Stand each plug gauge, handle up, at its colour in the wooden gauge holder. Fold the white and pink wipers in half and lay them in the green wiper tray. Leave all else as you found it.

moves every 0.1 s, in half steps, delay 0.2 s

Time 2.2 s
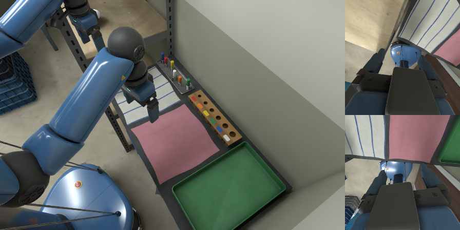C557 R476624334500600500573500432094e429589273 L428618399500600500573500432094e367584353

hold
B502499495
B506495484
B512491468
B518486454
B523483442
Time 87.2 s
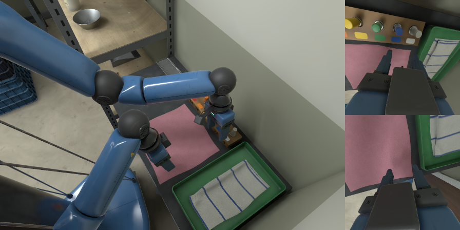C557 R491658307528596498547484413055e437625242 L537659333506599485549484414056e453605339

R454522546515498509500 L454520546505502524500
R474512525509498506500 L474510527503502515500
R490504508 L492502509
L498500500502500502500
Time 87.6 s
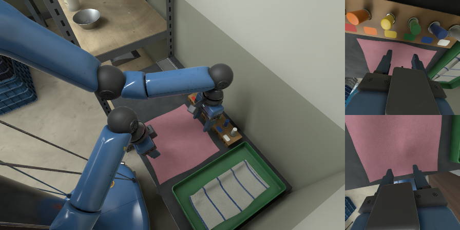C557 R480663319521597510549499413055e436625242 L525664345485598490549498413056e454604343

hold
hold
hold
hold
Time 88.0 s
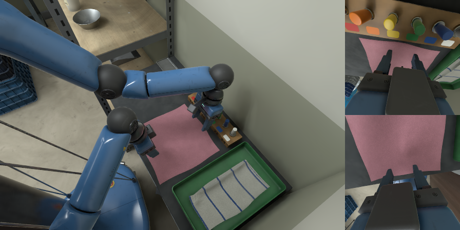C557 R479663320521597511549500413055e436625242 L525664345483598491548500413056e455603344

R500500500
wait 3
R498518502 L496516501
R496534501 L493532503500500502500
R496534499500500502500 L494532501
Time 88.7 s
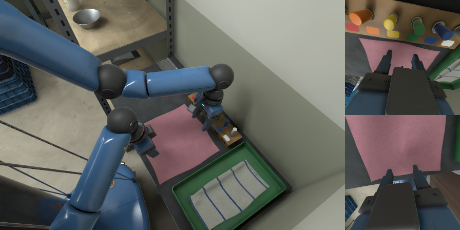C557 R479664320521597511549500413055e436625242 L525664345484598491549500413056e455603344

R496528499 L498524500
R498522500 L498520500
R498516500 L500514500
R500508500 L500508500
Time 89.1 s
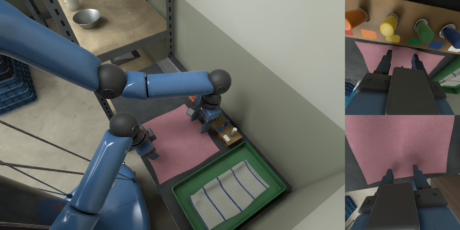C557 R479671320520597511549500413055e436625241 L524670345483598491549500413056e455603344

hold
hold
R500506500500500500492 L500504500500500500492
R500506500500500498490 L500504500500500498490
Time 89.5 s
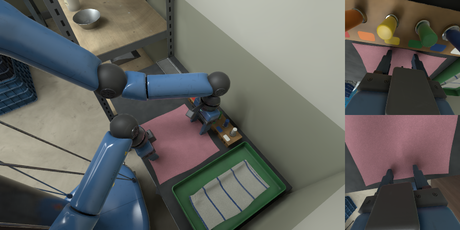C557 R479672320520597511549500413055e436625241 L524672345483598491549500413056e455602344

R500506500500500498490 L500506500500500498490
hold
R500506500500500498490 L500504500500500498490
R500506500502500498490 L500506500500500498490
